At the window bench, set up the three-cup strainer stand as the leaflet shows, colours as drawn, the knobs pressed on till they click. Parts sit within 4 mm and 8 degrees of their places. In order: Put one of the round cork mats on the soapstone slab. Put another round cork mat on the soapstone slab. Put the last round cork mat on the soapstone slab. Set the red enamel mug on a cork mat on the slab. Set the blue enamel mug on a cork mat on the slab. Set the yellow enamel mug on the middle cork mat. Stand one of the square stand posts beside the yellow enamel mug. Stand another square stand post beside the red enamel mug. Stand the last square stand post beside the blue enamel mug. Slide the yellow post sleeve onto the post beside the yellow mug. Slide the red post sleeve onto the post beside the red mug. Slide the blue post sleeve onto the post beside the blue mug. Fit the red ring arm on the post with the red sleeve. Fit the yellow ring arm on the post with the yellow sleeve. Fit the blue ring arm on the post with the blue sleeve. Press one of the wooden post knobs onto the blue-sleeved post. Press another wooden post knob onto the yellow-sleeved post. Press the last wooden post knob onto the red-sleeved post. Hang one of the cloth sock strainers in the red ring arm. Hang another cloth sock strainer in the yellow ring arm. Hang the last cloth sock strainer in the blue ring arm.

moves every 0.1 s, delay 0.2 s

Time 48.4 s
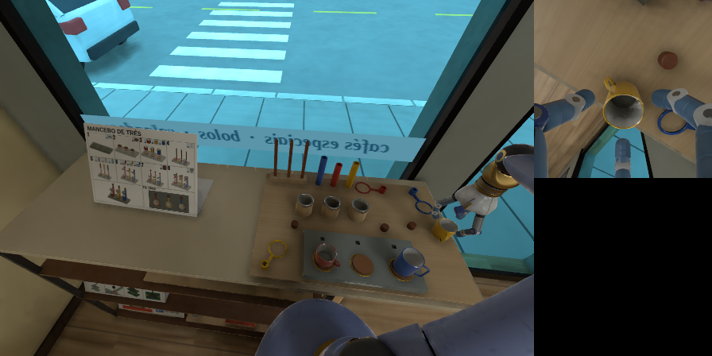C546 R643649348499600501501499600067t500459647i536521647m464521647e608572275

hold
hold
hold
hold
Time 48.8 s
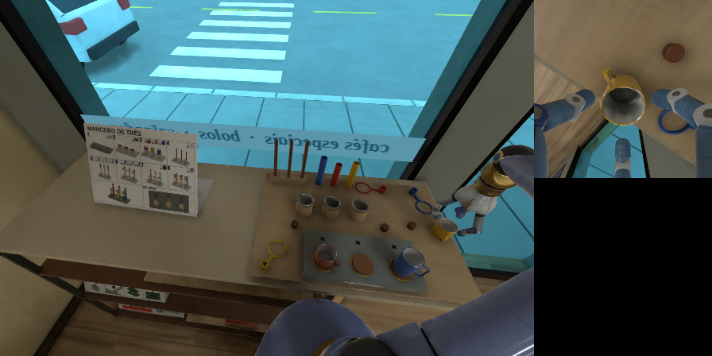C546 R645650349500600500499500600067t500459647i536521647m464521647e609574277

R500508500
R500516501e501504503
R500519501
R500516500
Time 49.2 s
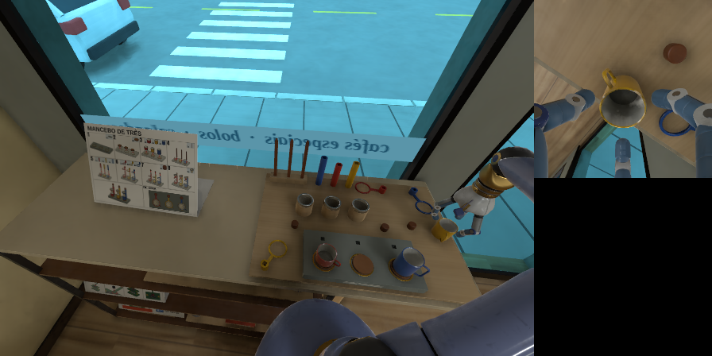C546 R645653349500600500499500600067t500459647i536521647m464521647e609574277

R500509500
R500503500
hold
hold
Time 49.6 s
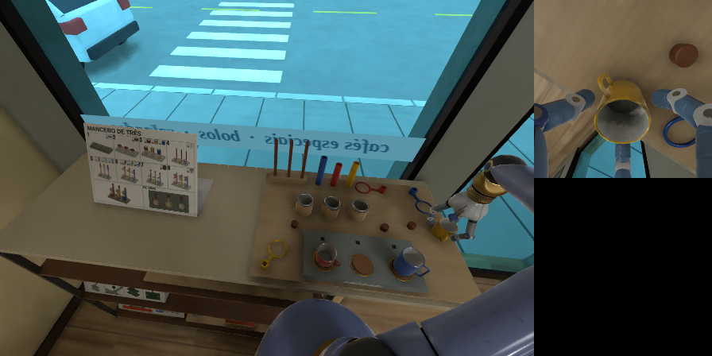C546 R645658350500600501499499600067t500459647i536521647m464521647e610576278

Rt500503500i497498500m502499500
Rt500505500i495497500m504498500
Rm504498500
Rt500505500i495497500m504498500
Rt500505500i495497500m504498500
Rt500505500i495497500m504498500
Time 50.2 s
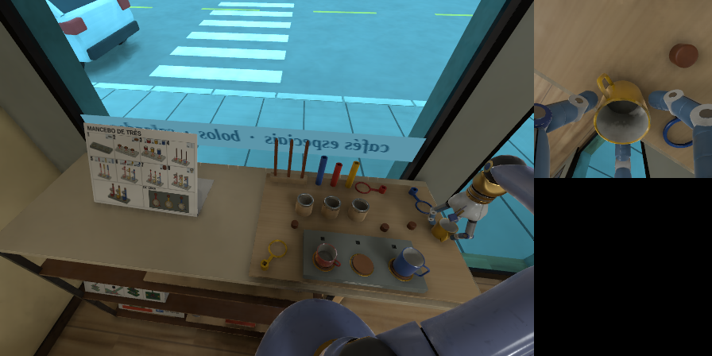C546 R645658350500600501499499600059t500463647i532519647m467519647e610576278

Rt500505500i495497500m504498500
Rt500502499i496497498m503498499
Rt500506498i491494496m508495497
Rt500511496i486491494m514492495
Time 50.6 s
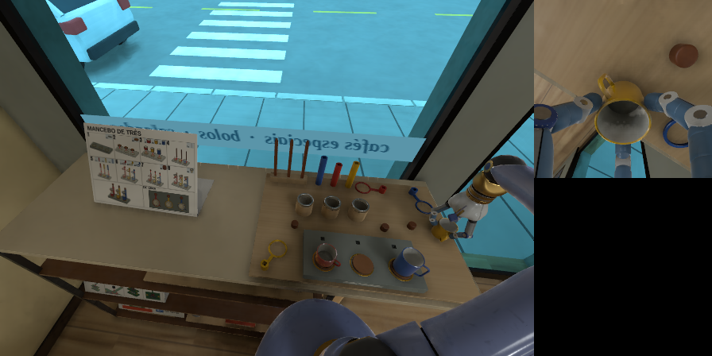C546 R645658350500600501499499600051t500467647i528517648m470518647e610576278

R500498500t500512496i486492494m514492495
R500490499i486492495
R499479499
R494466498500497500500
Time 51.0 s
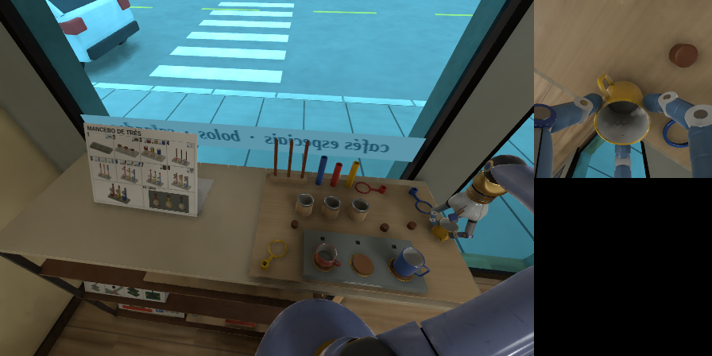C546 R645658350500600500499500600049t500468646i527516646m470517646e610576278

R488457496500494500500
R477458490500488500500
R465464486500483500500
R456473483499478501500
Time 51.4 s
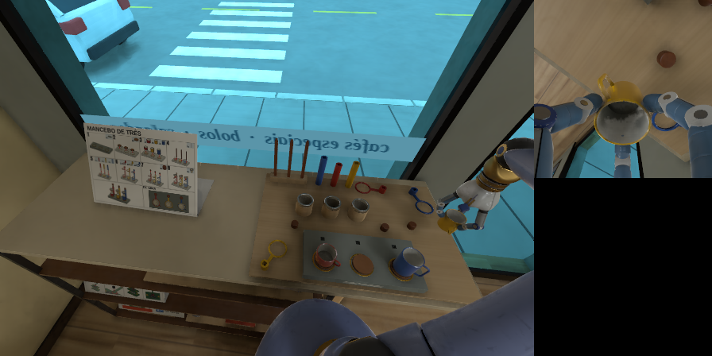C546 R641642348501600501492499600049t500468646i527516646m470517646e607570275

R451482481499475501500e480472475
R450487480499474501500e478474475
R449488480499474501500
R449488480499474502500
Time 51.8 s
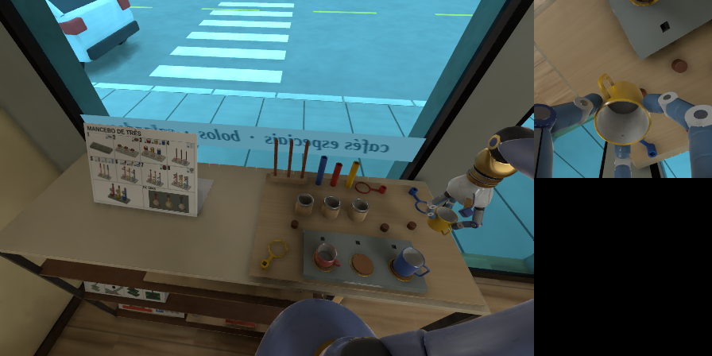C546 R619631339502600501454500589049t500468646i527516646m470517646e596554262

R449488480499474502500
R449488480500474501500
R449488481500474501500
R448492480499474502500
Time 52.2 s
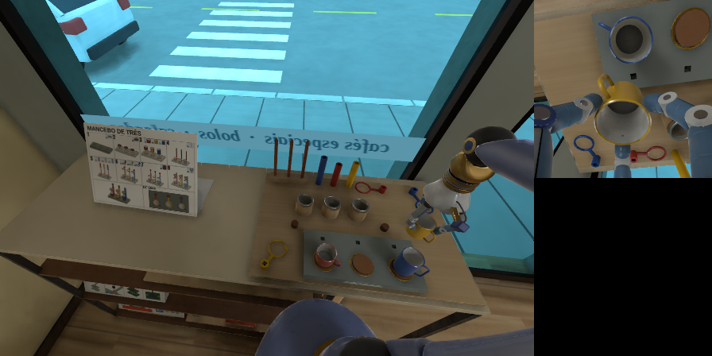C546 R600627332502600501427501569049t500468646i527516646m470517646e589548254

R449498480498474502500
R455510482499477501500e505504489
R462524486499481501500
R474537491499487502500
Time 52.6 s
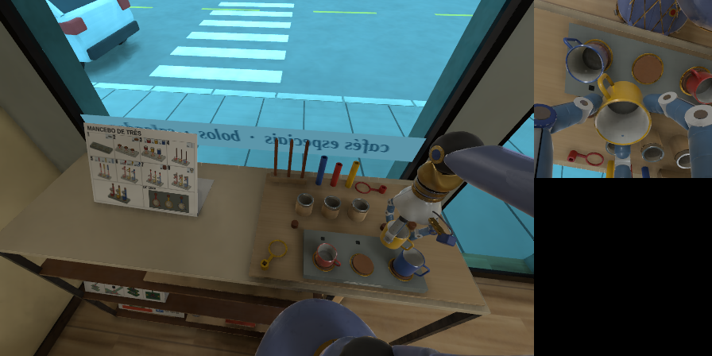C546 R578625323502600501407501536049t500468646i527516646m470517646e583544245

R485542495500492502500
R494535497
R498524499
R500512500
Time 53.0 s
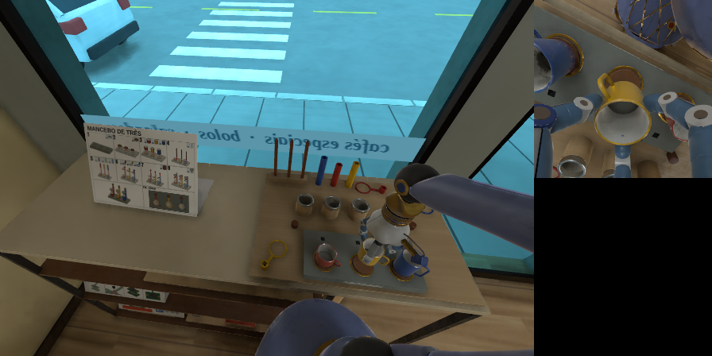C546 R568641320501600500402501519049t500468646i527516646m470517646e585545246

hold
Rm514494496
hold
R500501500
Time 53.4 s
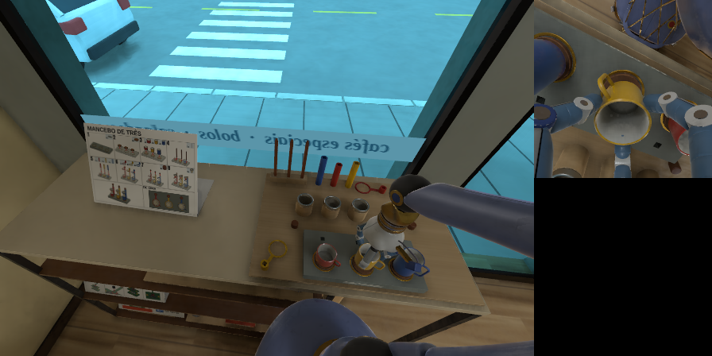C546 R568646320500600500402500520049t500468646i527516646m470517646e585546249

R500503500501500499500
R500505500501500498500
R500506500
R500506500
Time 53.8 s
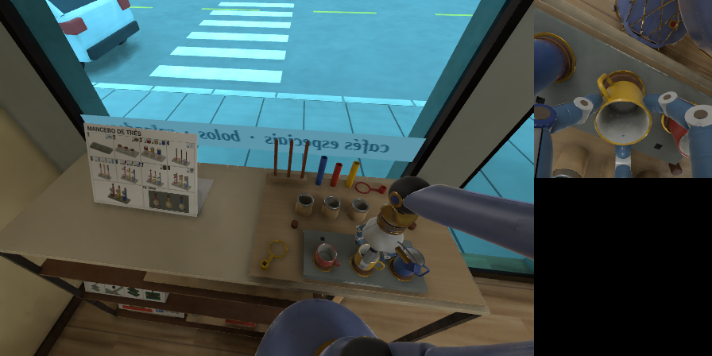C546 R568647320501600501402501519049t500468646i527516646m471517646e585545249

hold
hold
hold
Rt500513496i483489494m517491494
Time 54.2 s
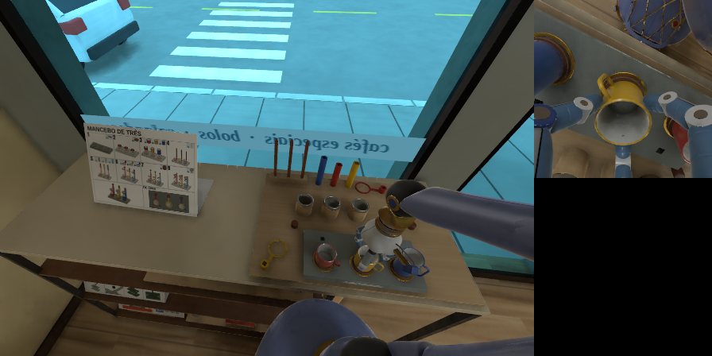C546 R568649320502600501402502520049t500468646i527516646m471517646e585545251

Rt500522491i473483486m527485487e484491502
Rt500526489i468481482m532482483e467482505
Rt500526488i468481481e460480507
Ri467481481e460482508
Rt500526489e460485509
